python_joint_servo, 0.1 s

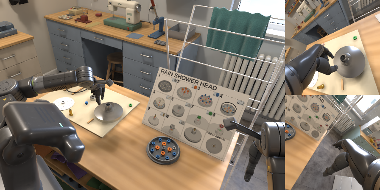R joints 109 49 -58 88 -101 96 -158, 556 -276 255, 0 0 -100, 97 24 0, 96, tips 15 -12 123, 21 106 124, 4 106 125, -13 107 122, -28 104 102. L joints 121 74 -100 109 65 -87 70, 502 430 99, 0 0 -100, -80 -60 0, 16, tips 15 -26 124, 15 -70 126, 6 -44 74, -10 -40 66, -22 -39 60. Torso joints 192. Base. Camera 61 -323 748, 57 58 -58, 73 -68 3
right.servo_j([1.896, 0.853, -1.007, 1.530, -1.757, 1.683, -2.751])
right.gripper.move(0.096)
right.move_thumb(0.015, -0.012, 0.123)
right.move_index(0.021, 0.106, 0.124)
right.move_middle(0.004, 0.106, 0.125)
right.move_ring(-0.013, 0.107, 0.122)
right.move_little(-0.028, 0.104, 0.102)
left.servo_j([2.112, 1.299, -1.739, 1.905, 1.129, -1.517, 1.224])
left.gripper.move(0.016)
left.move_thumb(0.015, -0.026, 0.124)
left.move_index(0.015, -0.070, 0.126)
left.move_middle(0.006, -0.044, 0.074)
left.move_ring(-0.010, -0.040, 0.066)
left.move_little(-0.022, -0.039, 0.060)
torso.move(0.192)
base.move(0.000, 0.000, 0.000)

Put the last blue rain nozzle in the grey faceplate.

right.servo_j([1.895, 0.853, -1.008, 1.529, -1.758, 1.681, -2.751])
left.servo_j([2.099, 1.403, -1.725, 1.819, 1.112, -1.471, 1.095])
left.gripper.move(0.015)
left.move_little(-0.021, -0.039, 0.059)
